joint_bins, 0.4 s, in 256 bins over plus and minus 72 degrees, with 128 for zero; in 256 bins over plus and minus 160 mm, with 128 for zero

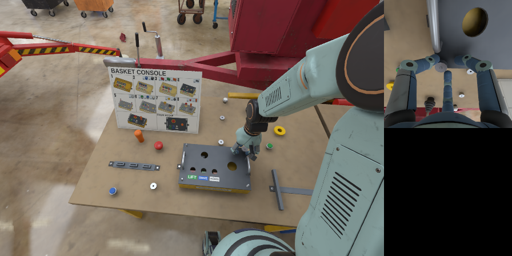R joints -5 23 126 -2 26 -54, 384 35 78, 1 0 -100, 48 88 0, 33, tips 0 -27 147, 20 12 146, -21 11 146. Torso joints 310. Base. Camera 41 215 702, 57 6 -82, 10 -100 0

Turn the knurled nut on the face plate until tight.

137 126 131 130 127 117 56 128 128 128 128 128 128 129 129 128 128 128 128 128
